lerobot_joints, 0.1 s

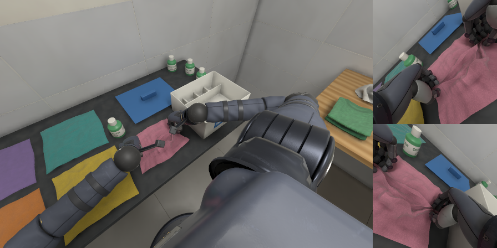R joints -12 68 -17 125 25 -53 55, 419 -334 14, 3 3 -100, 100 -6 3, 9, tips 16 37 122, 21 59 124, 4 63 125, -12 59 122, -28 61 109. L joints 52 3 -87 95 15 -76 70, 450 -150 15, 6 -6 -100, -92 39 -7, 8, tips 15 -37 123, 21 -59 124, 4 -61 125, -12 -56 122, -27 -59 109. Torso joints 697. Base. Head -48 52. Camera 98 -55 601, 41 -46 -79, -74 -67 0
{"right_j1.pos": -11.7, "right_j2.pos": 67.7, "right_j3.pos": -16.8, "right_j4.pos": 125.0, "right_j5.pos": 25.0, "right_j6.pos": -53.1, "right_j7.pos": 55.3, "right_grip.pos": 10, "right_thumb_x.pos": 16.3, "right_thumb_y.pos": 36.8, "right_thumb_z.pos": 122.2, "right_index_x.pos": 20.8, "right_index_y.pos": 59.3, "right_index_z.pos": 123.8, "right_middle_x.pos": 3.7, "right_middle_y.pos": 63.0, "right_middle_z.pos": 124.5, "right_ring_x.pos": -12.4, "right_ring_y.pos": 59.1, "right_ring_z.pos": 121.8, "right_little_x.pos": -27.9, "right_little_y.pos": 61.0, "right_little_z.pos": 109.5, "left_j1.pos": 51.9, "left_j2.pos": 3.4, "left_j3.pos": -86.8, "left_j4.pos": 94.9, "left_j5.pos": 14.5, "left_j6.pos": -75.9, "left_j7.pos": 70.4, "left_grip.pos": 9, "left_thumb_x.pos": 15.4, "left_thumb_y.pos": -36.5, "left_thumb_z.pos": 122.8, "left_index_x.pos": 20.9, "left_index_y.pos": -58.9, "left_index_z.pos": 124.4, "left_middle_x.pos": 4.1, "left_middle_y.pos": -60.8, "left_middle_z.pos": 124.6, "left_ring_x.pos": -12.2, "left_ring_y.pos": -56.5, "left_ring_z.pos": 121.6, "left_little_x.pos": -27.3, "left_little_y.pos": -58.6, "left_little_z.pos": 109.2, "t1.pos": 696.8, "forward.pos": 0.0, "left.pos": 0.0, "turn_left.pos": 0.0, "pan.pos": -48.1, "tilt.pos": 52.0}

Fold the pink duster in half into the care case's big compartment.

{"right_j1.pos": -12.2, "right_j2.pos": 67.3, "right_j3.pos": -16.7, "right_j4.pos": 124.8, "right_j5.pos": 24.0, "right_j6.pos": -52.5, "right_j7.pos": 55.6, "right_grip.pos": 0, "right_thumb_x.pos": 16.1, "right_thumb_y.pos": 39.8, "right_thumb_z.pos": 121.0, "right_index_x.pos": 20.8, "right_index_y.pos": 59.2, "right_index_z.pos": 123.7, "right_middle_x.pos": 3.8, "right_middle_y.pos": 61.3, "right_middle_z.pos": 124.5, "right_ring_x.pos": -12.4, "right_ring_y.pos": 58.1, "right_ring_z.pos": 121.8, "right_little_x.pos": -27.9, "right_little_y.pos": 60.0, "right_little_z.pos": 109.5, "left_j1.pos": 51.7, "left_j2.pos": 3.4, "left_j3.pos": -87.0, "left_j4.pos": 94.2, "left_j5.pos": 14.4, "left_j6.pos": -75.3, "left_j7.pos": 70.3, "left_grip.pos": 5, "left_thumb_x.pos": 15.4, "left_thumb_y.pos": -40.5, "left_thumb_z.pos": 121.8, "left_index_x.pos": 20.9, "left_index_y.pos": -55.9, "left_index_z.pos": 124.4, "left_middle_x.pos": 4.1, "left_middle_y.pos": -59.8, "left_middle_z.pos": 124.6, "left_ring_x.pos": -12.2, "left_ring_y.pos": -55.9, "left_ring_z.pos": 121.6, "left_little_x.pos": -27.0, "left_little_y.pos": -58.6, "left_little_z.pos": 109.2, "t1.pos": 696.3, "forward.pos": 0.0, "left.pos": 0.0, "turn_left.pos": 0.0, "pan.pos": -48.1, "tilt.pos": 52.0}
